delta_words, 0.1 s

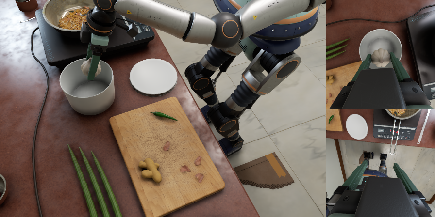R 36 393 861, 0 100 0, -36 0 93, 80. L -191 603 556, -33 94 -7, -21 0 98, 55. Camera 740, 2 82 57, 100 -2 0

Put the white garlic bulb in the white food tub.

R right 0 L left 1 down 6 near 1 tipaway 0 close 4
